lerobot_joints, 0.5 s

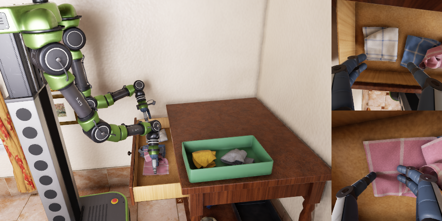R joints -33 13 63 -30 -102 -48, 438 -49 637, 0 0 -100, 13 99 0, 45, tips 0 -32 145, 12 31 146, -12 31 146. L joints 23 -5 104 42 -106 67, 443 286 762, 21 -2 -98, -8 -100 0, 90, tips 0 54 146, 12 -53 147, -12 -52 147. Torso joints 601. Base. Camera 363 -1187 1542, 12 89 -43, 99 -16 -5
{"right_j1.pos": -33.3, "right_j2.pos": 12.5, "right_j3.pos": 62.6, "right_j4.pos": -29.7, "right_j5.pos": -102.3, "right_j6.pos": -48.3, "right_grip.pos": 36, "right_thumb_x.pos": 0.0, "right_thumb_y.pos": -31.8, "right_thumb_z.pos": 145.3, "right_index_x.pos": 11.5, "right_index_y.pos": 30.6, "right_index_z.pos": 146.4, "right_middle_x.pos": -11.5, "right_middle_y.pos": 30.6, "right_middle_z.pos": 146.4, "left_j1.pos": 23.4, "left_j2.pos": -5.0, "left_j3.pos": 103.9, "left_j4.pos": 41.9, "left_j5.pos": -105.9, "left_j6.pos": 66.7, "left_grip.pos": 71, "left_thumb_x.pos": 0.0, "left_thumb_y.pos": 54.2, "left_thumb_z.pos": 145.6, "left_index_x.pos": 11.5, "left_index_y.pos": -52.5, "left_index_z.pos": 146.9, "left_middle_x.pos": -11.5, "left_middle_y.pos": -52.3, "left_middle_z.pos": 146.9, "t1.pos": 600.6, "forward.pos": 0.0, "left.pos": 0.0, "turn_left.pos": 0.0}

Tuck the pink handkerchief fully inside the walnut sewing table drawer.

{"right_j1.pos": -33.3, "right_j2.pos": 13.0, "right_j3.pos": 60.9, "right_j4.pos": -29.6, "right_j5.pos": -101.2, "right_j6.pos": -47.7, "right_grip.pos": 36, "right_thumb_x.pos": 0.0, "right_thumb_y.pos": -31.6, "right_thumb_z.pos": 145.6, "right_index_x.pos": 11.5, "right_index_y.pos": 30.6, "right_index_z.pos": 146.7, "right_middle_x.pos": -11.5, "right_middle_y.pos": 31.0, "right_middle_z.pos": 146.5, "left_j1.pos": 23.4, "left_j2.pos": -5.0, "left_j3.pos": 103.8, "left_j4.pos": 41.9, "left_j5.pos": -105.9, "left_j6.pos": 66.8, "left_grip.pos": 71, "left_thumb_x.pos": 0.0, "left_thumb_y.pos": 54.0, "left_thumb_z.pos": 145.9, "left_index_x.pos": 11.5, "left_index_y.pos": -52.4, "left_index_z.pos": 147.0, "left_middle_x.pos": -11.5, "left_middle_y.pos": -52.7, "left_middle_z.pos": 146.9, "t1.pos": 600.5, "forward.pos": 0.0, "left.pos": 0.0, "turn_left.pos": 0.0}
